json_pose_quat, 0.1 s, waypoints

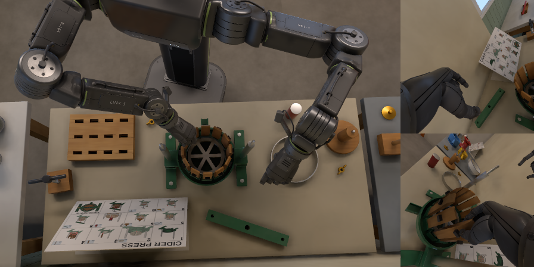R 363 142 967, 20 -3 -98, 14 99 0, 7, tips 14 32 103, 18 52 104, 3 50 101, -8 33 56, -18 33 50. L 432 400 1141, 10 -4 -99, -93 34 -11, 32, tips 13 -9 104, 13 -70 106, 5 -36 62, -9 -34 56, -18 -32 50. Base. Camera 564 246 2048, -20 -5 -98, -25 97 0
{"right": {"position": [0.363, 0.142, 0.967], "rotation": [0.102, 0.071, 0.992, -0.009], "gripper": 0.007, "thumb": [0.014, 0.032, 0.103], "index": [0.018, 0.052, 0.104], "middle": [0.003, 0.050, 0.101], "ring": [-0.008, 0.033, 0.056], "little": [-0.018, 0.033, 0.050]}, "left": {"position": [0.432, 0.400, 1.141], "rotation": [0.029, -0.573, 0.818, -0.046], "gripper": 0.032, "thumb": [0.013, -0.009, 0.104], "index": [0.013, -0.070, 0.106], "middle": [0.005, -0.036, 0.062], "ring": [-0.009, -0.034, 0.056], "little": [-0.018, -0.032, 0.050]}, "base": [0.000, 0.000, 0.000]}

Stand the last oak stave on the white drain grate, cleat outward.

{"right": {"position": [0.363, 0.143, 0.961], "rotation": [0.097, 0.053, 0.994, -0.011], "gripper": 0.000, "thumb": [0.015, 0.041, 0.100], "index": [0.019, 0.048, 0.103], "middle": [0.003, 0.047, 0.100], "ring": [-0.009, 0.033, 0.055]}, "left": {"position": [0.432, 0.399, 1.142], "rotation": [0.031, -0.572, 0.819, -0.042], "thumb": [0.013, -0.008, 0.104], "middle": [0.005, -0.037, 0.062], "ring": [-0.009, -0.033, 0.055]}}
